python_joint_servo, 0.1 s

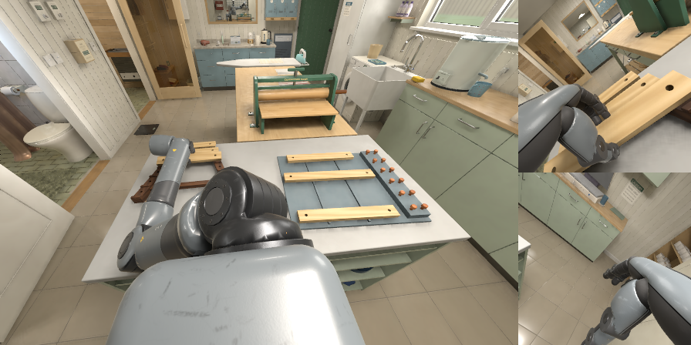R joints 80 53 -44 95 -116 94 -129, 586 -68 339, 0 0 -100, 100 0 0, 96, tips 17 -13 122, 29 106 123, 6 107 125, -18 107 121. L joints -51 9 79 98 45 -50 9, -192 752 63, 2 21 -98, 0 -98 -21, 40, tips 17 -18 124, 26 -74 125, 6 -74 125, -14 -43 56. Torso joints 709. Base. Head 83 45. Camera 60 81 586, 9 70 -70, 99 -12 0
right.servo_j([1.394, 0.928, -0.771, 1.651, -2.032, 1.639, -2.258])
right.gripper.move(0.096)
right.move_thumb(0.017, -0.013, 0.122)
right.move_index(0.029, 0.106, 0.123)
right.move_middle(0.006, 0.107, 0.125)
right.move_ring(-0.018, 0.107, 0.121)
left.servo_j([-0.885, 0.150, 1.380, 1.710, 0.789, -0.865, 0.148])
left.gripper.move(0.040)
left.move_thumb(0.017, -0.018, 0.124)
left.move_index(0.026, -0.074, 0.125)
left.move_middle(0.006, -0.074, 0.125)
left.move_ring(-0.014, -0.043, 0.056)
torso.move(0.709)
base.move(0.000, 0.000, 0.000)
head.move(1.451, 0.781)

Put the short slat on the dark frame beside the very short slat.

right.servo_j([1.393, 0.929, -0.770, 1.651, -2.032, 1.638, -2.258])
left.servo_j([-0.883, 0.145, 1.377, 1.708, 0.787, -0.860, 0.146])
left.gripper.move(0.025)
left.move_thumb(0.018, -0.035, 0.120)
left.move_index(0.025, -0.066, 0.124)
left.move_middle(0.006, -0.066, 0.123)
left.move_ring(-0.013, -0.042, 0.057)
